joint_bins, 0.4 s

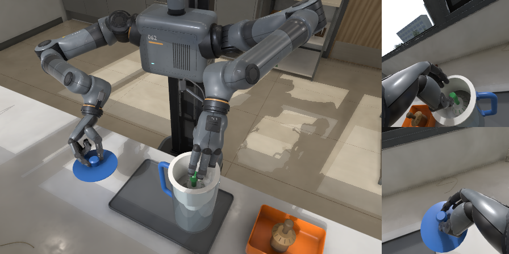R joints 53 60 -47 116 -143 68 -57, 598 -62 131, 40 61 -69, 78 -62 -10, 11, tips 15 26 123, 25 63 124, 6 45 64, -13 42 57. L joints -46 130 51 98 -88 44 -122, 600 265 241, 19 -14 -97, -95 -27 -15, 35, tips 16 -20 123, 26 -72 125, 6 -71 124, -13 -42 61. Torso joints 545. Camera 1010 396 765, -69 -24 -68, -33 94 0

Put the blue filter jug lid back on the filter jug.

163 99 131 111 147 149 114 0 128 128 128 128 128 128 128 128 128 128 128 128 142 95 125 137 121 136 146 90 129 127 128 128 130 128 128 128 128 128 130 132 128
